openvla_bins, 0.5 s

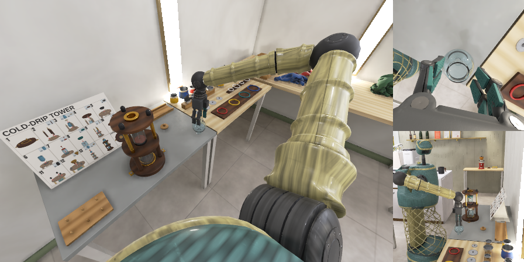R 17 -75 887, 0 73 69, 47 -61 64, 67. Camera 670, 0 -73 -68

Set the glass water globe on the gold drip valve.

129 130 131 128 128 128 77
